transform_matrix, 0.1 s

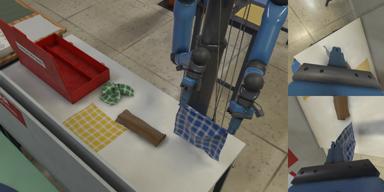R 434 -217 292, 40 -25 -88, -66 60 -46, 3. L 598 -32 302, 39 -25 -88, 13 -94 33, 2. Base. Camera 1374 -416 1305, -69 1 -72, -1 100 3
right matrix: -0.642 -0.655 0.398 0.434 -0.764 0.595 -0.251 -0.217 -0.073 -0.465 -0.882 0.292; gripper: 0.003
left matrix: 0.910 0.128 0.395 0.598 0.243 -0.936 -0.255 -0.032 0.337 0.328 -0.883 0.302; gripper: 0.002
base: 0.000 0.000 0.000

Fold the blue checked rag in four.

right matrix: -0.650 -0.661 0.375 0.438 -0.757 0.608 -0.241 -0.221 -0.069 -0.441 -0.895 0.276; gripper: 0.006
left matrix: 0.917 0.136 0.374 0.602 0.238 -0.941 -0.242 -0.035 0.319 0.311 -0.895 0.285; gripper: 0.000
